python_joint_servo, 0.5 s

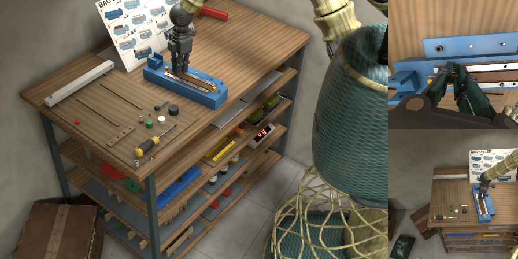R joints 150 24 -9 116 -27 -30 -32, 632 -425 82, 4 3 -100, -57 82 0, 15. Torso joints 578. Base. Camera 601 1131 1276, -1 -71 -70, -100 1 0
arm.servo_j([2.627, 0.421, -0.163, 2.031, -0.473, -0.528, -0.558])
arm.gripper.move(0.015)
torso.move(0.578)
base.move(0.000, 0.000, 0.000)

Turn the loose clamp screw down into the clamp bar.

arm.servo_j([2.643, 0.683, 0.018, 2.020, -0.870, -0.762, -1.391])
